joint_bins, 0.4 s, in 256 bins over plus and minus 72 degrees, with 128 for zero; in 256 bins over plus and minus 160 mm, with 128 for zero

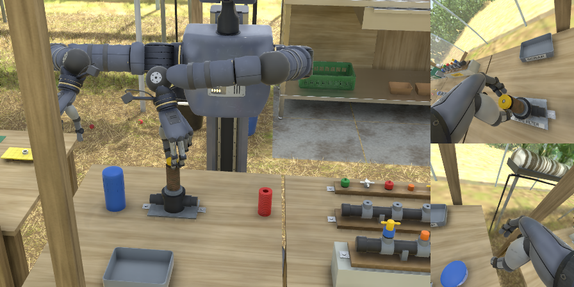R joints 113 88 -95 119 69 -78 78, 490 -418 217, 20 24 -95, 77 -64 0, 56, tips 15 12 125, 24 82 125, 6 82 125, -10 40 66, -22 39 60. L joints 108 -13 -97 80 78 -102 121, 484 -137 166, 0 0 -100, -85 -52 0, 38, tips 15 -20 124, 24 -72 125, 6 -73 126, -10 -41 60, -22 -40 55. Torso joints 652. Base. Camera 1762 42 930, -87 -4 -49, -5 100 0

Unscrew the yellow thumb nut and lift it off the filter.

128 128 128 128 128 128 128 149 128 128 128 128 128 128 128 128 128 128 128 128 128 128 128 125 136 131 140 118 137 110 98 128 128 128 128 128 128 128 128 128 128 127 131 128 129 131 128 128 128 128
